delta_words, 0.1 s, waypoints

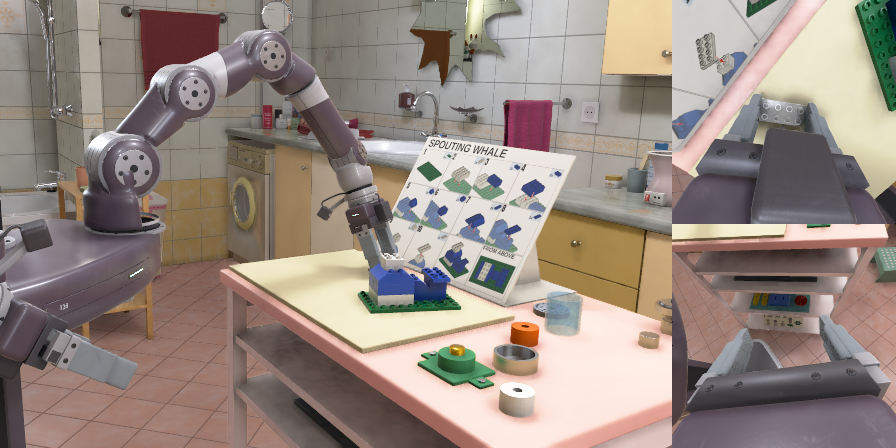R -247 298 677, 59 58 56, 71 -5 -70, 94. L 106 359 1332, 35 92 -18, -47 0 -88, 62. Base. Camera 391, 1 21 98, 100 -2 0

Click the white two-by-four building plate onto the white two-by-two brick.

R left 1 near 1 L right 1 up 33 near 6 tipaway 1 ccw 4 tipleft 2 close 9 B500500500
